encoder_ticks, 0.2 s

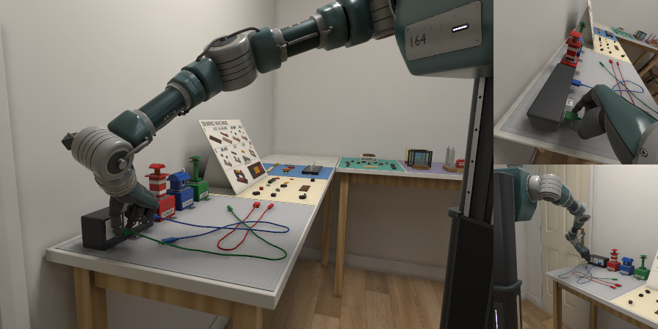R joints 72 17 -113 48 -110 92 0, 601 -252 46, 26 -25 -93, -68 -74 1, 3, tips 13 34 124, 15 60 125, 7 45 63, -10 43 56, -22 42 51. Torso joints 827. Base. Camera 524 428 281, -27 -95 -15, -96 27 1
2863,2238,758,2590,797,3094,2047,3,13,34,124,15,60,125,7,45,63,-10,43,56,-22,42,51,827,0,0,2048

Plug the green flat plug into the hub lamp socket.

2861,2235,758,2578,794,3087,2041,0,22,68,107,24,25,106,7,45,63,-10,43,56,-21,42,51,827,0,0,2048
